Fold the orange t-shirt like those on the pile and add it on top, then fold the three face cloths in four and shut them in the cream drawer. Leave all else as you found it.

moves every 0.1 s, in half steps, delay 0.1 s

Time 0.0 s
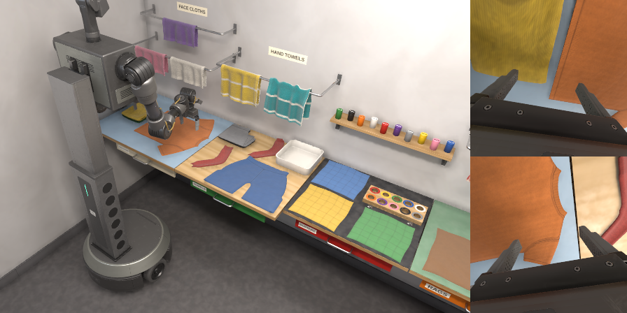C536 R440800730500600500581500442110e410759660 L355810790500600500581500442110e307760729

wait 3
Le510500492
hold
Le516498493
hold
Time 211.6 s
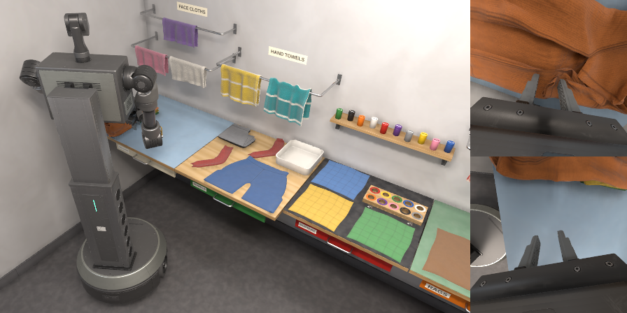C536 R356809742499593536534467588034e396778665 L322819800510596525441526423036e284757718

hold
hold
L497502493500500500484
L492500488500500500490
L489500485500500500490
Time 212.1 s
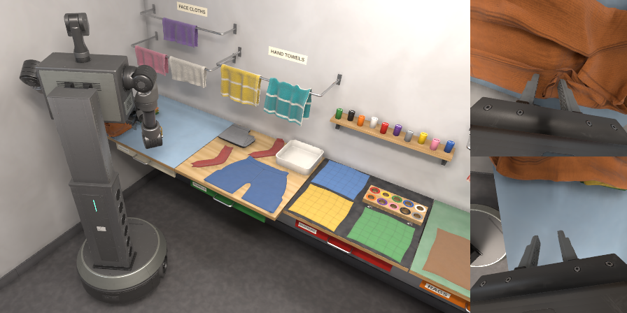C536 R356809742499593536534467588034e396778665 L322819800510596525441526424036e283758717

L489500487500500500490
L492502492500500500490
L497500497500500500490
L500500500500500500492
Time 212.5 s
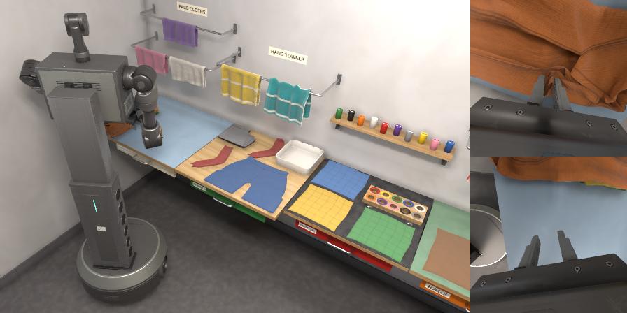C536 R356809742499593536534467588034e396778665 L320819797510596525441526424017e282760714

L500500500500500500494
hold
hold
hold
L500498498
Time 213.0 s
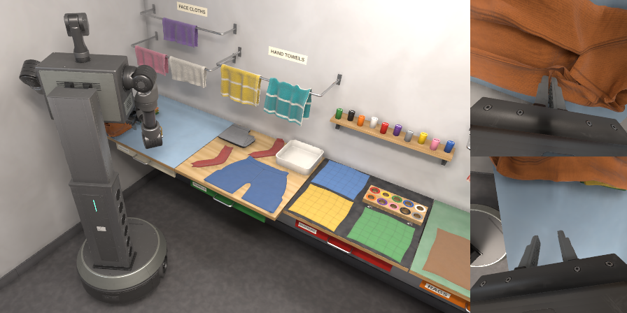C536 R356809742499593536534467588034e396778665 L320819797510596525441526424004e282760714

L497490493
L494482488
L493476486
L493474486
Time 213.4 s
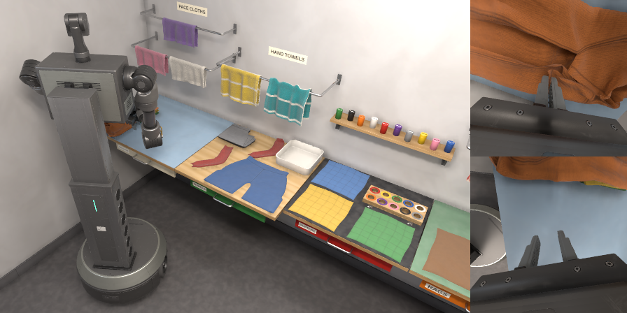C536 R356809742499593536534467588034e396778665 L319817796510596525441526424004e282761713

L493474484
L493476486
L494486490
hold
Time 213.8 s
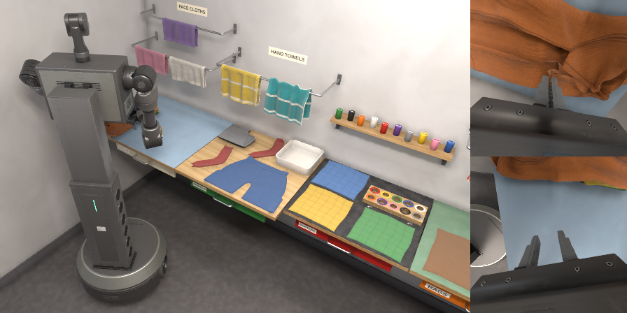C536 R356809742499593536534467588034e396778665 L318812793510596525441526424004e282764709

hold
hold
hold
Le493494511
Le485488521
